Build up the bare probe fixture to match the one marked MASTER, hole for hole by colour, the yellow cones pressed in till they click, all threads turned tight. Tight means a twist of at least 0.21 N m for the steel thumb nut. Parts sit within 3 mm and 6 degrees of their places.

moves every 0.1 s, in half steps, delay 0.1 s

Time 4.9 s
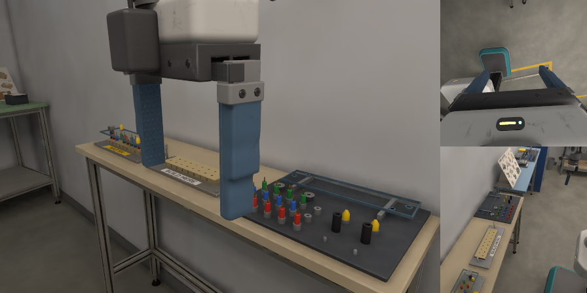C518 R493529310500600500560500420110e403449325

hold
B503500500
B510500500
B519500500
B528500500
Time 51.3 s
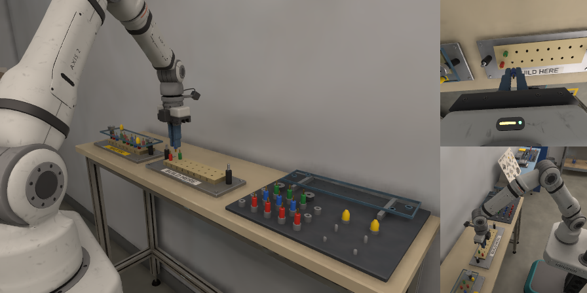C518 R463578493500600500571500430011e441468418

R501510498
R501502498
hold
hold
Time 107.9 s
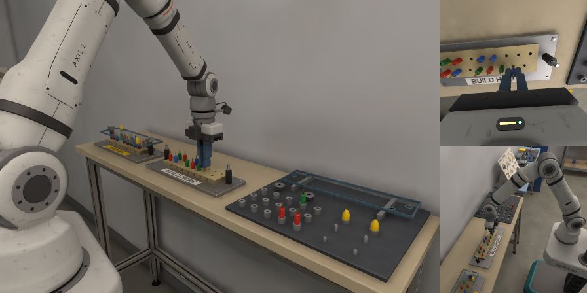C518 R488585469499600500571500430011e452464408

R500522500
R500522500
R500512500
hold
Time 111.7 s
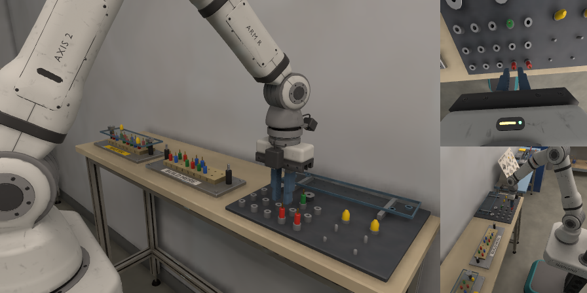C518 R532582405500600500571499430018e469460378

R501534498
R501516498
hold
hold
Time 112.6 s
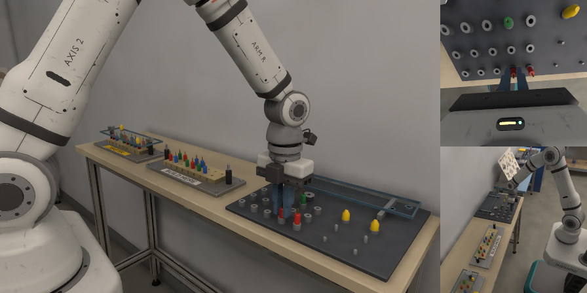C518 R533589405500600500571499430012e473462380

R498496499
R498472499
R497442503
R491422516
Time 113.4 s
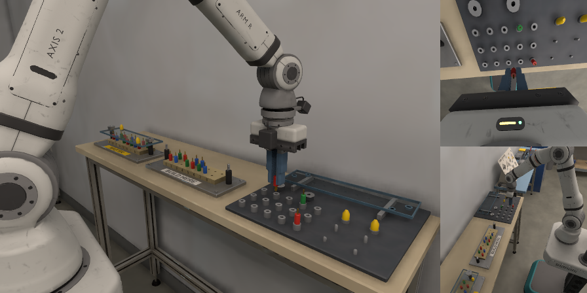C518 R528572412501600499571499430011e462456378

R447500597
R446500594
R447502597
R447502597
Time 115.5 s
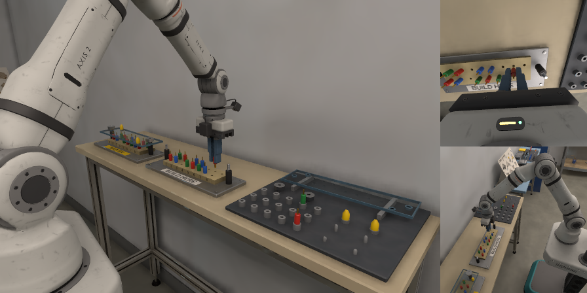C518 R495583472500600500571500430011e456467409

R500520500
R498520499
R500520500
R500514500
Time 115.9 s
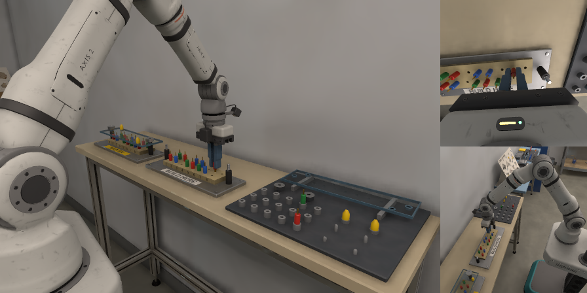C518 R495587472500600500571500430011e457468411

hold
hold
R500502500500500500510
R500502500500500500507
hold
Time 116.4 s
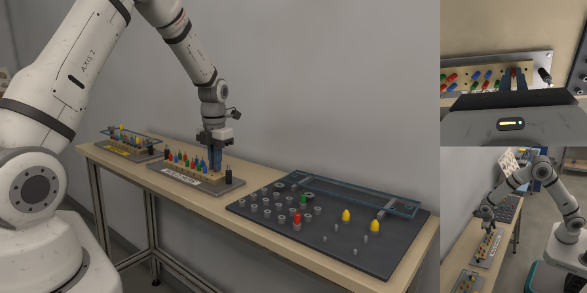C518 R495589472500600500571500430011e457469412

hold
R499482498
R499454498
R509436486
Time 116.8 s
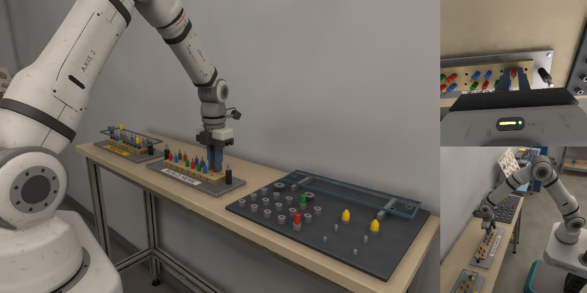C518 R495588472500600500571500430018e457469411

R522434463
R538450438
R549476417
R556496406
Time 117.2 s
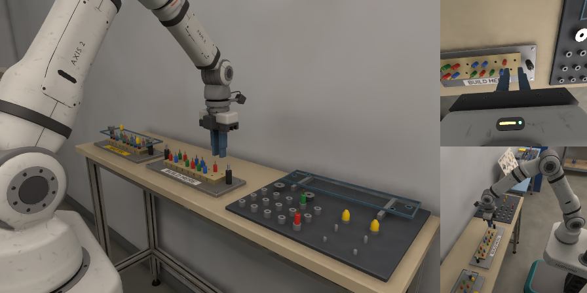C518 R500575465500600500571500430018e455462402

R557502402
R557500402
R557500402
R557498404
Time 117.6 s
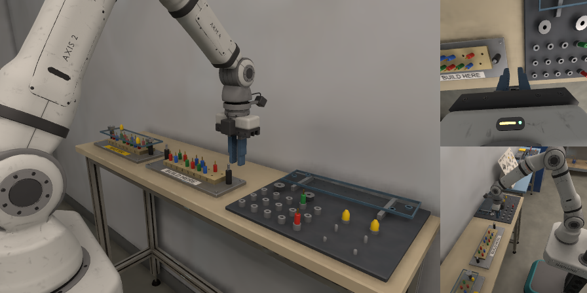C518 R512575444500600501571501430018e458459392

R557500404
R557500402498500499500
R559500403
R559500405
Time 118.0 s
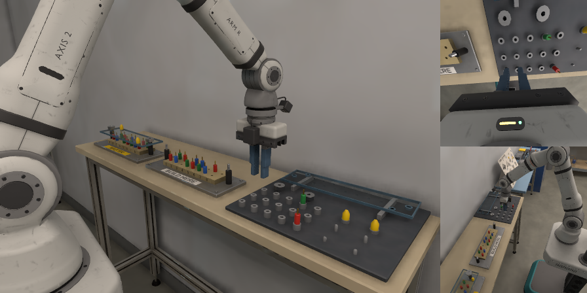C518 R524575423500600501571501430018e462458383

R557500404
R549508415
R538522436
R523528465
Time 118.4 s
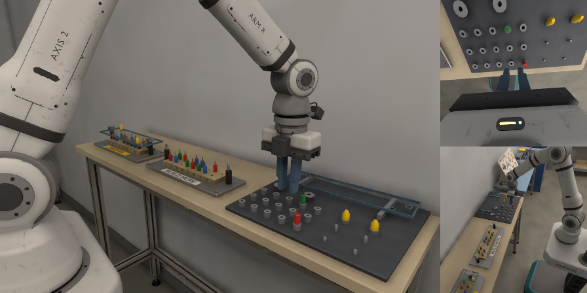C518 R536575403500600501571501430018e468458376

R510518486
R501508496
hold
hold
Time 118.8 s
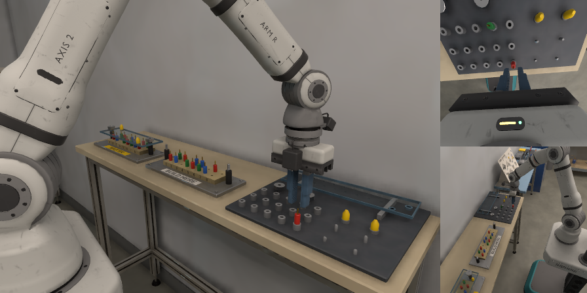C518 R539579398500600500571500430018e471460375

hold
hold
R499518502
R501538502
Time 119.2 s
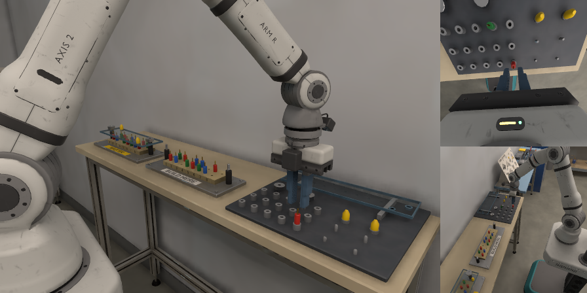C518 R539580398500600500571500430018e471460375

R501546502
R500540500
R498524499
hold
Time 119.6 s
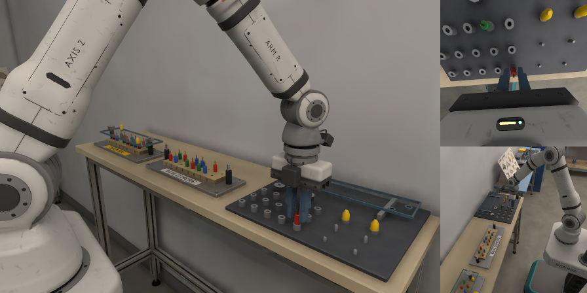C518 R539589398500600500571500430018e476463377

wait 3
R500500500500500500482
hold
hold
R500498500
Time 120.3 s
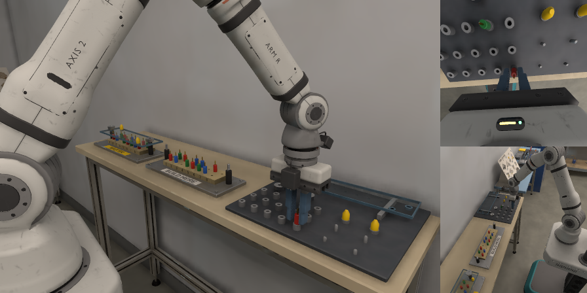C518 R539589398500600500571500430014e477464377

hold
hold
R500496500
R500474500
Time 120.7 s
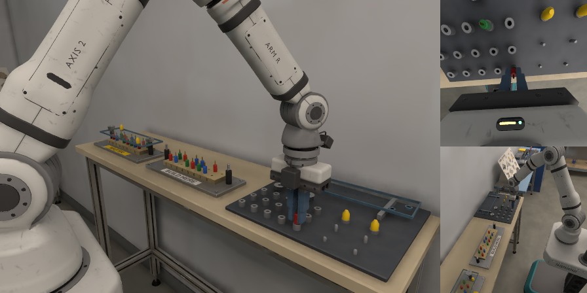C518 R539589398500600500571500430011e477464377

R499448502
R491426510
R482420524
R466444548
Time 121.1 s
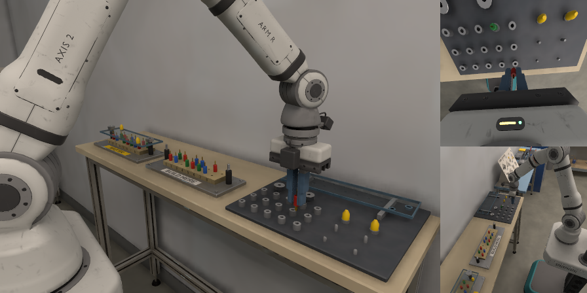C518 R538577400500600500571500430011e471460375

R451476571499500502500
R443494583
R441500584
R441500582
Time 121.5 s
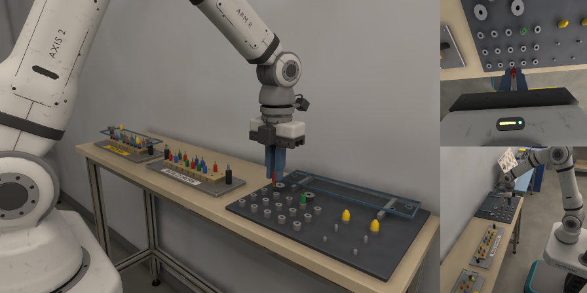C518 R528572415500600499571500430011e463457379

R441500582
R443500585
R443500585
R443500585
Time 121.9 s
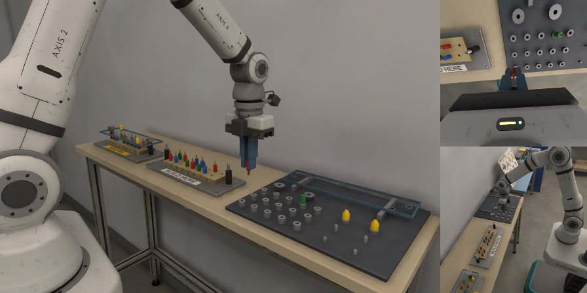C518 R515572433500600499571499430011e458456385

R441500582
R441500582
R441502582
R444512581
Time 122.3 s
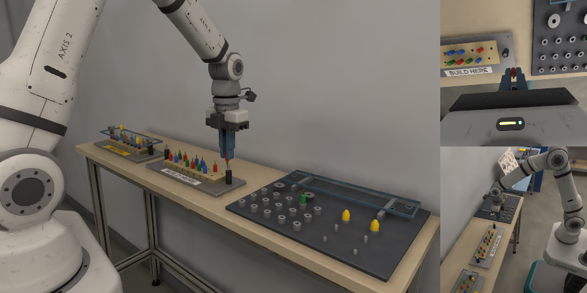C518 R502572452500600499571499430011e454458393

R450524573
R469540547
R486548519
R497536503
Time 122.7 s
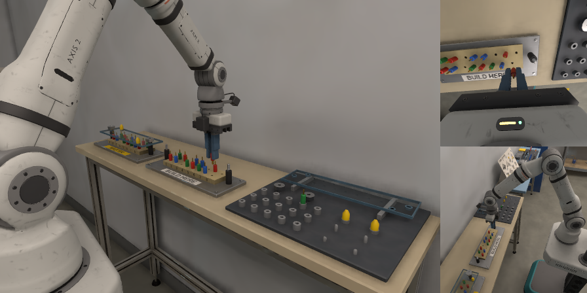C518 R493578464500600499571500430011e453461402

R500518500
hold
hold
hold
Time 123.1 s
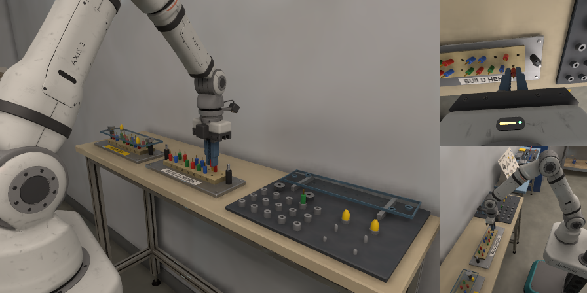C518 R493582464500600500571500430011e454463405

R498508499
R496518499
R496522499
R498520499
R498520499
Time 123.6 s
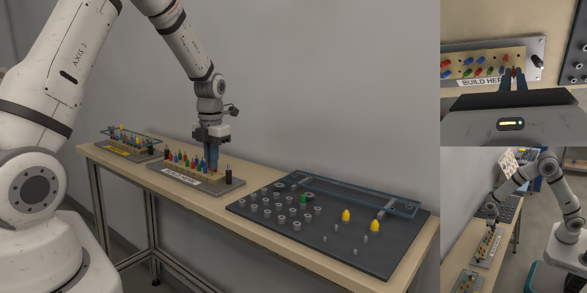C518 R493585464500600499571500430011e455464406

R500522500
R500514500
hold
hold
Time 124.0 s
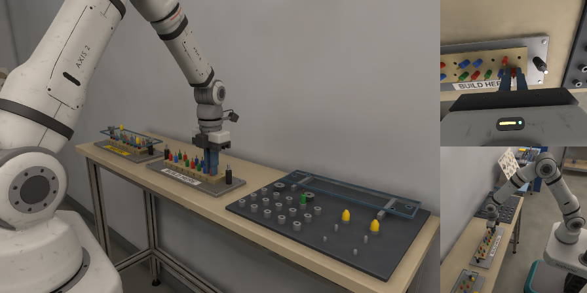C518 R493589464500600499571500430011e456466408

R500502500500500500510
R500502500500500500507
hold
hold
hold
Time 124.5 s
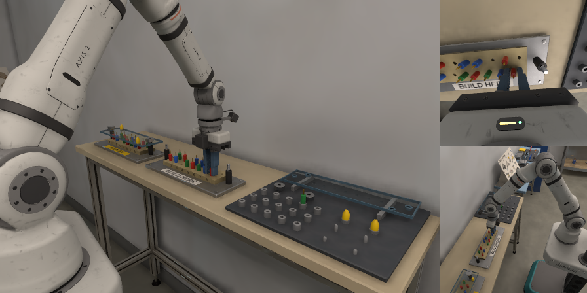C518 R493589464500600500571500430018e456466408

hold
R500482500
R500456500
R509436490
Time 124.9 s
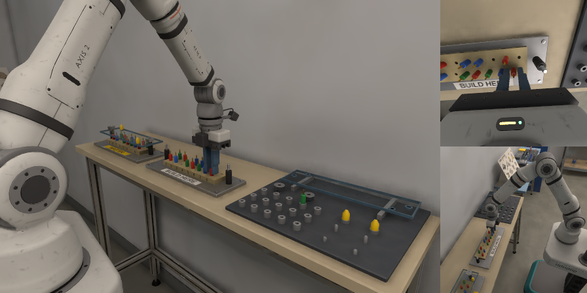C518 R493587465500600500571500430018e455465407

R529434475
R553450458
R574476443
R583494435
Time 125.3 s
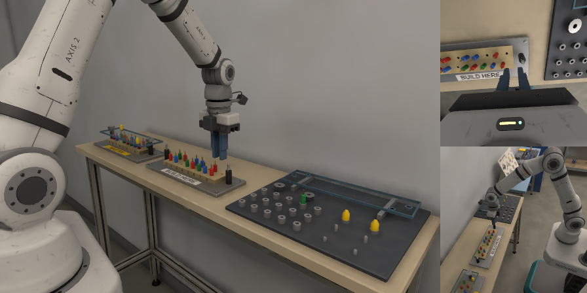C518 R499575459500600500571500430018e454461399

R586500432
R586500432
R586500432
R586500432
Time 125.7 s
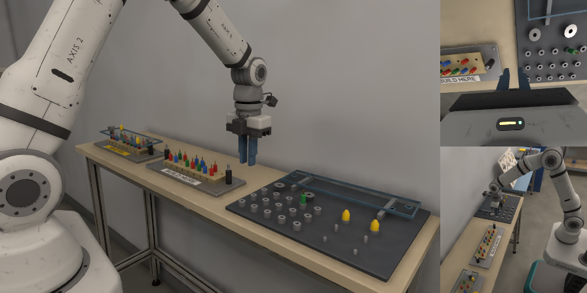C518 R519575443499600500571501430018e462461394

R586500432
R585500434
R585500434
R573508441
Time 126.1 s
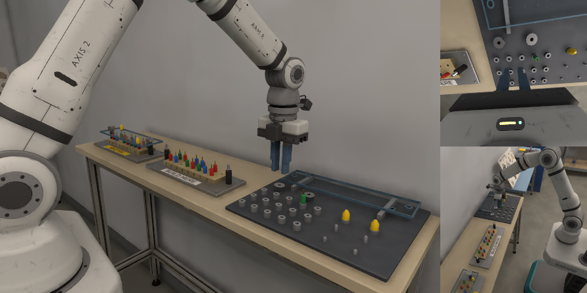C518 R538575429499600500571501430018e471463389

R553522458
R530528476
R513520491
R503508497
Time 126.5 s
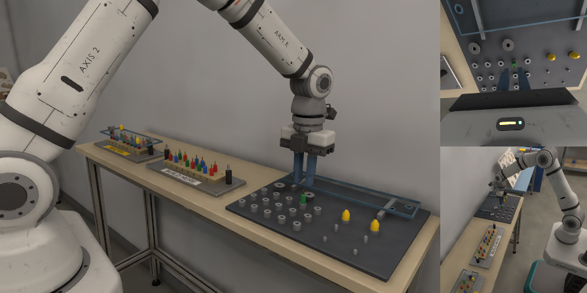C518 R548579421499600500571501430018e479468386

R498502499
hold
hold
hold
R499518502
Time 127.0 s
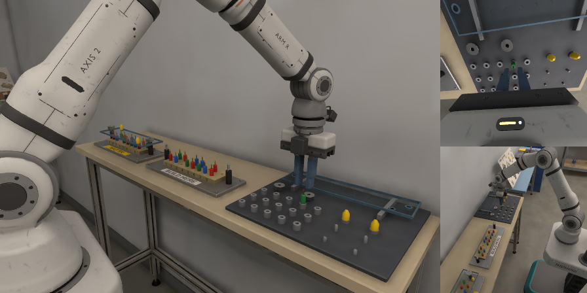C518 R548580421500600500571500430018e479468386

R499536502
R499546502
R500540500
R500522500
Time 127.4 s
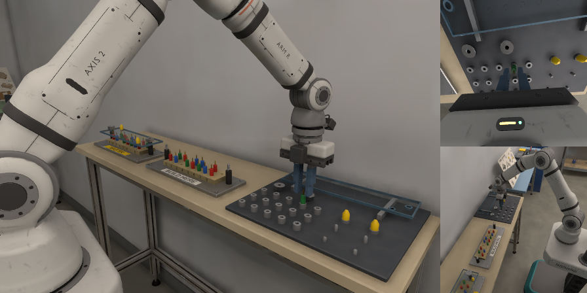C518 R548586421499600500571500430018e482470388

hold
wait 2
R500500500
R500500500500500500482
hold
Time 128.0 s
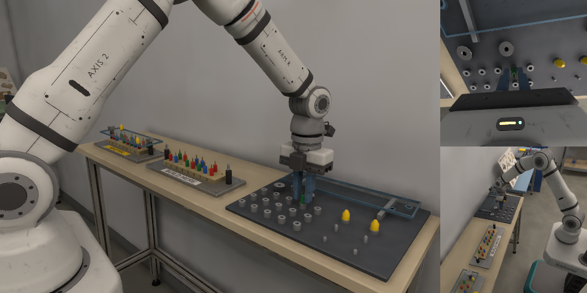C518 R548589421500600500571500430018e483472388

hold
hold
hold
hold
R500484500
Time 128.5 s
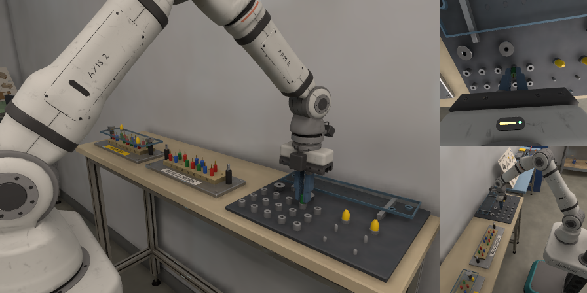C518 R548589421499600500571500430011e483472388

R500456500
R492430506
R478418518
R457434539
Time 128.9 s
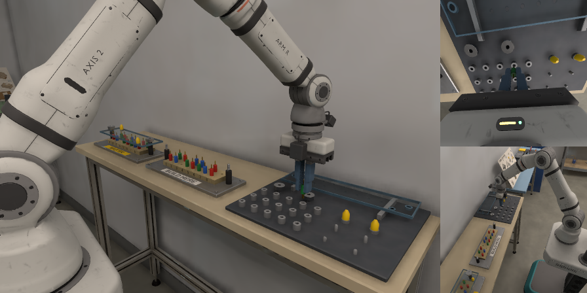C518 R547581421500600500571500430011e479468387

R435468562500500500500
R423492575
R420500578
R420500576
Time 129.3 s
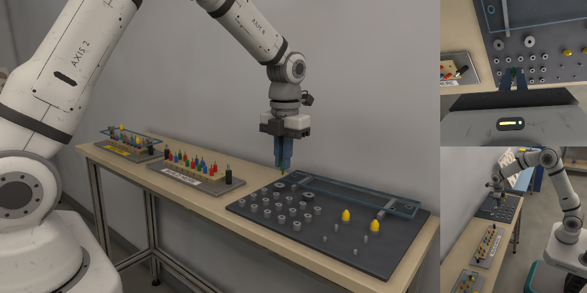C518 R535572433500600500571500430011e469463389

R420500576
R422500576
R422500576
R422504576
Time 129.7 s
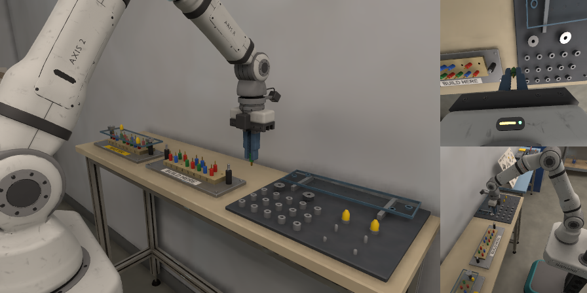C518 R518572450500600499571499430011e462462396

R423512575
R438528558
R465548533
R488548513
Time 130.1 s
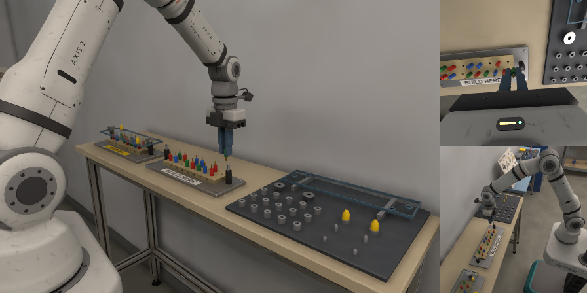C518 R502575465500600499571499430011e456463403

R499528504
R500510500
R499502498
hold
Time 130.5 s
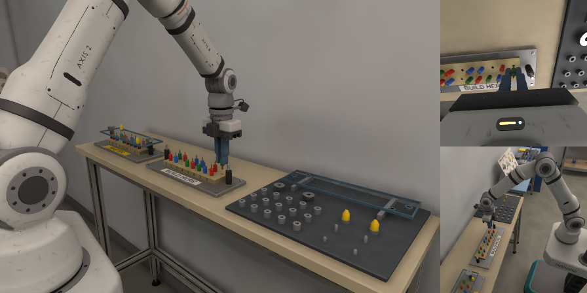C518 R500582467500600500571500430011e458466407

R500500500
hold
R500504500
R498512499
R498518499
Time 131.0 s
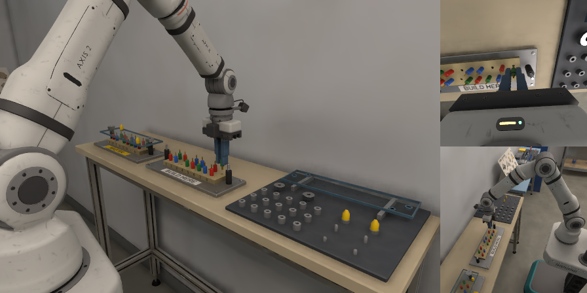C518 R500583467500600500571500430011e458466407

R498520499
R500520500
R500520500
R500516500
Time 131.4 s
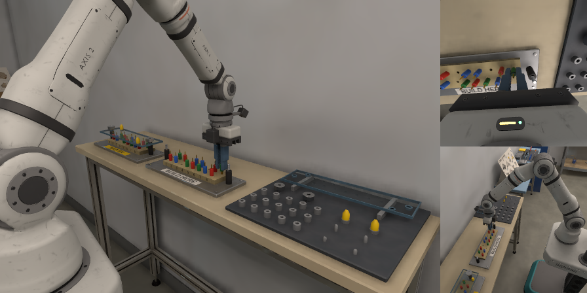C518 R500587467500600500571500430011e459468409

R500508500501500498500
hold
hold
R500502500500500500510
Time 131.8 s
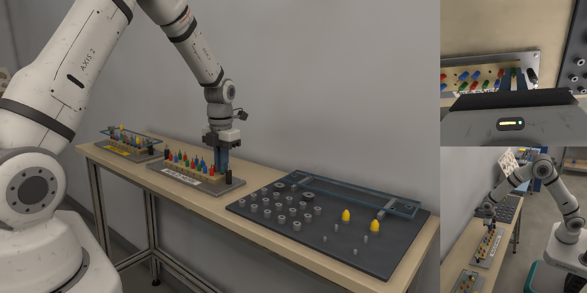C518 R500589467501600500571499430011e459468409

R500502500500500500507
hold
hold
R501494498
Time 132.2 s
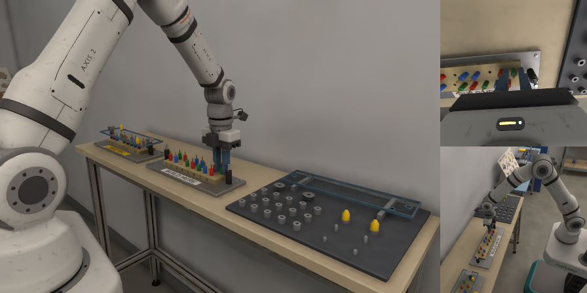C518 R500589467501600500571499430020e459468410

R501468498
R502440499
R517420493
R538418485
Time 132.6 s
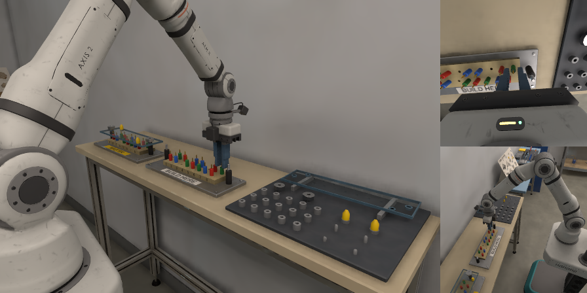C518 R500582467501600500571499430018e458466407

R569444473
R595474464
R606492461
R606492461
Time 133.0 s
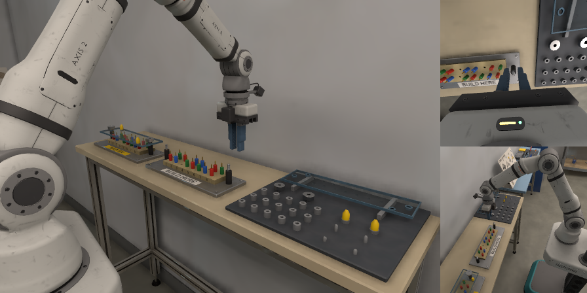C518 R514570462500600500571500430018e461464401

R604492461
R605492459
R605492459
R604492461
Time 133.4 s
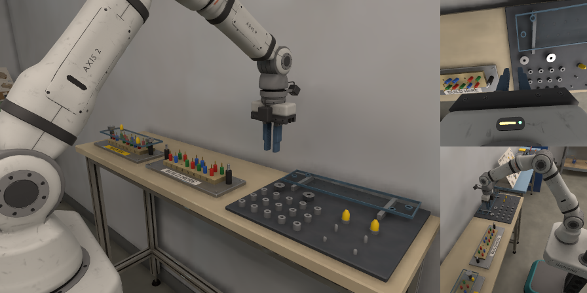C518 R537569453500600500571500430018e472469399

R604492461
R606492461
R604490461
R602490460
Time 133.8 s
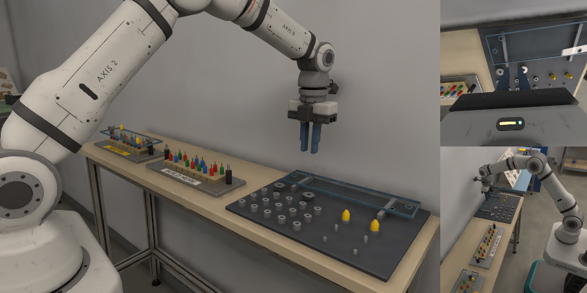C518 R560567444500600500571500430018e485477397

R588494466
R566496474
R536496486
hold
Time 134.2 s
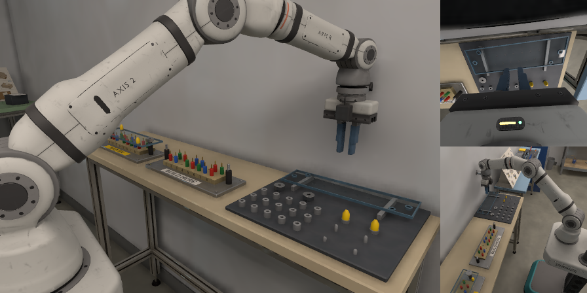C518 R579565437500600500571500430018e497489396

R500500500
hold
hold
hold
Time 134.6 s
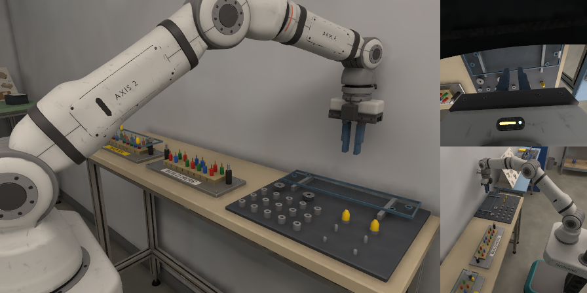C518 R580565437500600500571500430018e498490396

hold
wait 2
R500506500500482500540
R498514499500464500540
R498520499500450500540
